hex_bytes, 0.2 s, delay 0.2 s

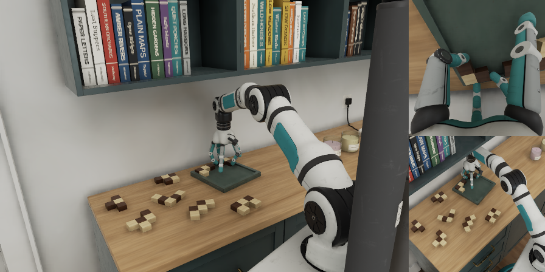R 66 529 1228, 1 100 0, -86 0 51, 59, tips 0 -37 147, 100 -32 140, 22 29 146, -23 31 147, -89 -29 145. Base. Camera 564, -1 32 95, 100 4 0

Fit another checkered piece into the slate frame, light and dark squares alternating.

8008008008008008009618007CF80480E7FF7ED81D8198007EA8257FF7E17FB7F4800800800
